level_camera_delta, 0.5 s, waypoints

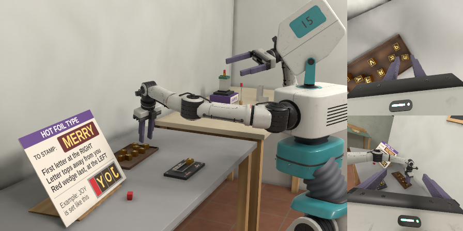R 275 246 1945, -93 22 -30, -35 -26 90, 128. L -124 582 1964, -8 95 30, 72 -15 68, 39. Base. Camera 644, 0 23 97, 100 -1 0

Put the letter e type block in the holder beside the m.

L495530509501500499500 B500500500
